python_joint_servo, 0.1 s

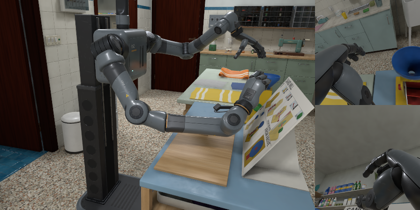R joints 30 19 -12 63 -16 56 72, 687 -130 264, 46 89 4, 16 -13 98, 24, tips 17 18 123, 26 74 124, 6 43 75, -13 40 67. L joints 53 57 -27 107 47 -93 71, 657 241 308, 13 -20 -97, -90 -43 -3, 96, tips 17 30 114, 31 -121 113, 6 -123 115, -20 -122 111. Torso joints 619. Base. Camera 573 -1086 469, -28 90 -33, 95 30 2
right.servo_j([0.522, 0.336, -0.205, 1.108, -0.284, 0.976, 1.248])
right.gripper.move(0.024)
right.move_thumb(0.017, 0.018, 0.123)
right.move_index(0.026, 0.074, 0.124)
right.move_middle(0.006, 0.043, 0.075)
right.move_ring(-0.013, 0.040, 0.067)
left.servo_j([0.918, 0.993, -0.474, 1.863, 0.829, -1.622, 1.237])
left.gripper.move(0.096)
left.move_thumb(0.017, 0.030, 0.114)
left.move_index(0.031, -0.121, 0.113)
left.move_middle(0.006, -0.123, 0.115)
left.move_ring(-0.020, -0.122, 0.111)
torso.move(0.619)
base.move(0.000, 0.000, 0.000)

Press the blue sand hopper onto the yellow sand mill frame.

finish()
